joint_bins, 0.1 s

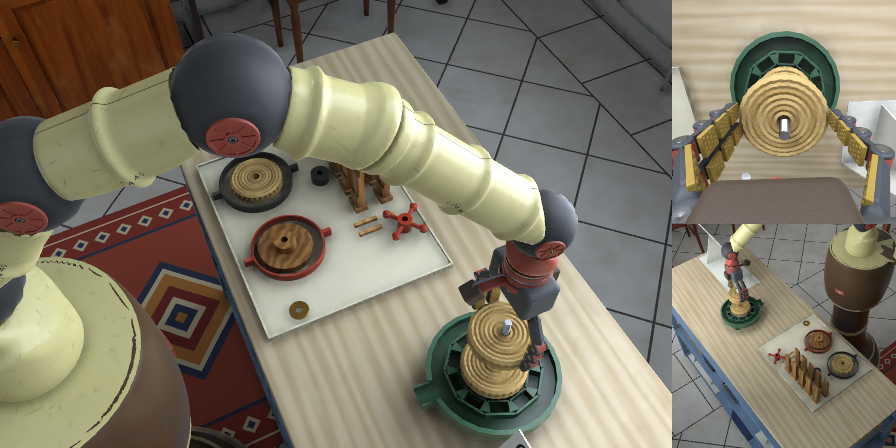R joints 33 39 20 74 0 47 -18, 602 -386 191, -1 1 -100, -27 -96 -1, 107. Torso joints 382. Base. Camera 127 -645 1163, 34 48 -81, 78 -62 -5

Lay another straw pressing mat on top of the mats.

128 133 130 126 128 123 128 185 128 128 128 128
